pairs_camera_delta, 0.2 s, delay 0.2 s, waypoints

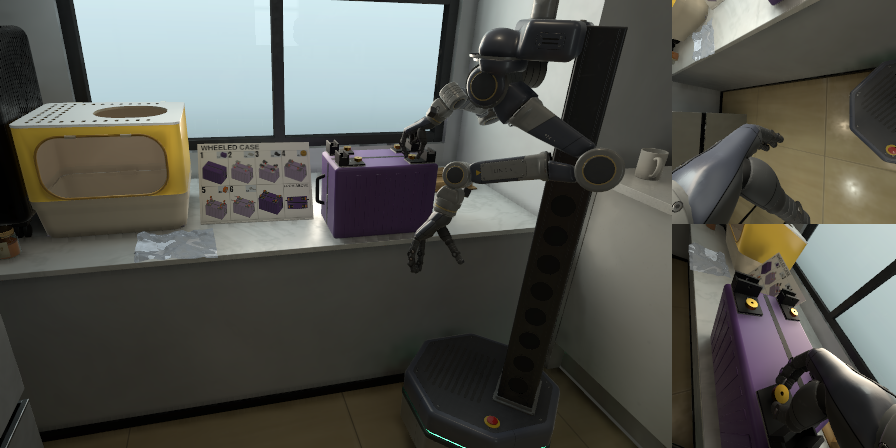R 266 -241 1597, -2 91 41, -84 -24 48, 24, tips 14 28 124, 24 66 125, 6 67 125, -10 43 56, -22 42 51. L 266 103 1199, 22 97 -5, 81 -21 -55, 96, tips 15 12 123, 21 -106 124, 4 -106 125, -13 -107 122, -28 -104 102. Base. Camera 1392, 3 -91 -41

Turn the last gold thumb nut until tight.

R: position x=+0 y=-5 z=-2 rotation rx=+1.2 ry=-33.6 rz=-15.5 grip=+3 thumb thumb_x=+0 thumb_y=-1 thumb_z=+0 index index_x=-1 index_y=+2 index_z=+0 middle middle_x=+0 middle_y=+1 middle_z=+0 ring ring_x=+0 ring_y=-2 ring_z=+6 little little_x=+1 little_y=-2 little_z=+5 | L: position x=+0 y=+0 z=+0 | base forward=+0 left=+0 turn_left=+0.0
